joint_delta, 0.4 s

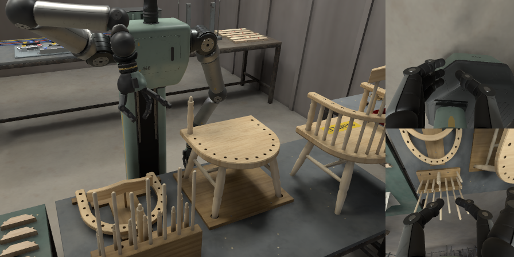R joints 140 48 -115 128 -72 21 79, 465 -195 1063, 24 9 -97, -2 100 9, 21, tips 0 -20 145, 23 102 129, 0 19 146, -23 103 129. L joints -10 29 -118 48 25 -24 -74, -141 295 322, 0 -2 -100, 100 1 0, 20, tips 0 20 145, 23 -18 146, 0 -18 146, -23 -18 146. Torso joints 665. Base. Camera 1429 -475 1566, -78 39 -48, 43 90 3

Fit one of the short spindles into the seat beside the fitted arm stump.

R496564431380473483300501t500500500i500500500m500500500r500501500 L500499500499500501501501t500500500i500499500m500499500r500499500 B500500500
